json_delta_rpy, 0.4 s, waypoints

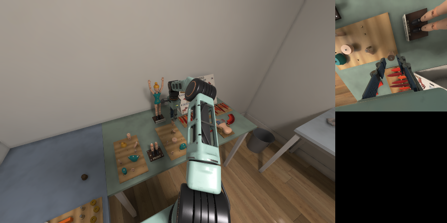R 638 -242 97, 0 -2 -100, 100 0 0, 39. Base. Camera -3 100 767, 70 -32 -64, -41 -91 0

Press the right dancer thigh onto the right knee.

{"arm": {"position": {"x": 0.7, "y": -0.7, "z": -37.9}, "rotation": {"roll": 0.0, "pitch": -0.1, "yaw": 0.0}}, "base": {"forward": 0.1, "left": 0.0, "turn_left": 0.0}}
